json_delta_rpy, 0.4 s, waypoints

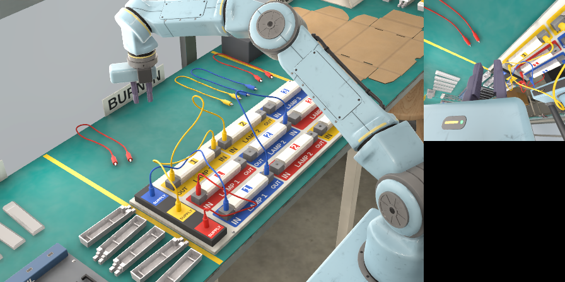R 729 -3 971, -3 3 -100, -66 -76 0, 21. Base. Camera -180 797 1750, 53 -59 -61, -77 -64 -4

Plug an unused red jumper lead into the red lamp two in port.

{"arm": {"position": {"x": 28.4, "y": 44.5, "z": -123.4}, "rotation": {"roll": -0.1, "pitch": 0.4, "yaw": 10.2}}}
